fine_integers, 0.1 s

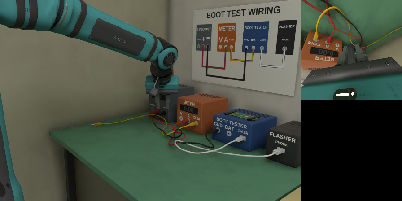R 571 301 104, 24 45 -86, -89 46 -1, 23. Camera 153 -617 344, 36 91 -22, 93 -37 0
57060,30090,10409,-13842,22723,3651,2251

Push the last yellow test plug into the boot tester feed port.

53302,34005,10746,-18900,19296,5353,6051
